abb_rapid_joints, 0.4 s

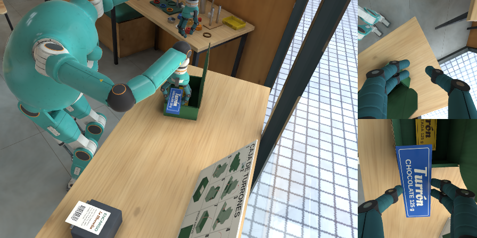R joints 102 55 -58 93 90 -102 61, 540 -150 139, 0 0 -100, 100 -2 0, 51, tips 0 -36 145, 12 32 147, -12 32 147. L joints 111 71 -63 87 99 -104 -93, 552 269 224, 0 0 -100, 73 69 0, 30, tips 0 24 145, 12 -23 147, -12 -23 146. Torso joints 396. Base. Camera 559 -1100 959, 0 71 -70, 99 9 10
T_ROB_R: MoveAbsJ [101.9,55.5,-57.8,93.2,89.6,-101.7,61.5], vmax, fine, tool0;
T_ROB_R: g_MoveTo 50.7;
T_ROB_R: Set_thumb [0.0,-36.0,145.2];
T_ROB_R: Set_index [11.5,31.8,146.5];
T_ROB_R: Set_middle [-11.5,31.9,146.7];
T_ROB_L: MoveAbsJ [111.2,71.4,-62.9,87.1,99.4,-104.4,-93.4], vmax, fine, tool0;
T_ROB_L: g_MoveTo 29.7;
T_ROB_L: Set_thumb [0.0,23.9,145.4];
T_ROB_L: Set_index [11.5,-22.6,146.7];
T_ROB_L: Set_middle [-11.5,-23.1,146.5];
Set_torso [395.6];
Set_base [0.0,0.0,0.0];

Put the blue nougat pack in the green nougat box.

T_ROB_R: MoveAbsJ [108.4,36.6,-61.1,78.6,85.8,-101.2,66.0], vmax, fine, tool0;
T_ROB_R: g_MoveTo 35.2;
T_ROB_R: Set_thumb [0.0,-21.8,142.2];
T_ROB_R: Set_index [11.5,20.0,143.8];
T_ROB_R: Set_middle [-11.5,19.9,144.4];
T_ROB_L: Set_thumb [0.0,23.9,145.9];
T_ROB_L: Set_index [11.5,-22.9,146.8];
T_ROB_L: Set_middle [-11.5,-23.6,146.8];
Set_base [-0.1,0.1,0.0];
